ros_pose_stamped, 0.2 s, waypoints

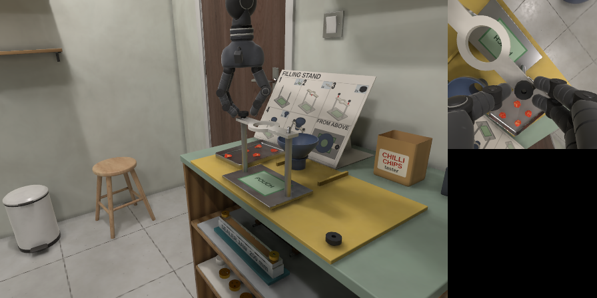R 909 -155 210, 1 1 -100, -38 92 0, 32, tips 0 -28 177, 15 26 178, -15 27 178. Base. Camera 232 -606 386, 74 58 -34, 60 -80 -5
pose: {position: {x: 0.9088, y: -0.1553, z: 0.2103}, orientation: {x: -0.194, y: 0.981, z: 0.003, w: 0.004}}
gripper: {position: 0.0318}
thumb: {thumb_x: 0.0000, thumb_y: -0.0280, thumb_z: 0.1765}
index: {index_x: 0.0152, index_y: 0.0260, index_z: 0.1778}
middle: {middle_x: -0.0152, middle_y: 0.0265, middle_z: 0.1781}
base: {forward: 0.0000, left: 0.0000, turn_left: 0.000}

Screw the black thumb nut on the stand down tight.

pose: {position: {x: 0.9098, y: -0.1540, z: 0.2110}, orientation: {x: -0.573, y: 0.820, z: 0.002, w: 0.003}}
gripper: {position: 0.0323}
thumb: {thumb_x: 0.0000, thumb_y: -0.0275, thumb_z: 0.1765}
index: {index_x: 0.0152, index_y: 0.0257, index_z: 0.1778}
middle: {middle_x: -0.0152, middle_y: 0.0263, middle_z: 0.1781}
base: {forward: 0.0000, left: 0.0001, turn_left: 0.000}
